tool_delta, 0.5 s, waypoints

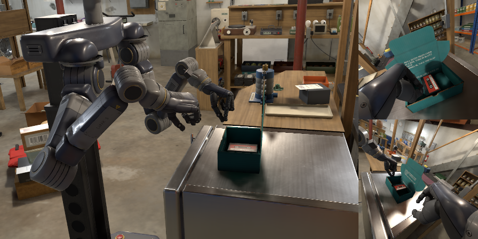R 5 369 925, 16 92 35, 90 -28 33, 8, tips 15 31 124, 15 64 125, 7 44 74, -10 40 65, -22 39 59. L 142 455 1186, 12 92 -37, -95 21 22, 0, tips 14 -37 124, 18 -48 125, 6 -44 68, -10 -41 61, -21 -40 55. Base. Camera 1438, -2 36 93, 100 5 0

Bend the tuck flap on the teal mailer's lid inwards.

R479681530447537525506t500496501i499503501m500500501r500500500l500500500 L490510522499501502500t500496499i500498500m500500500r500500500l500500501
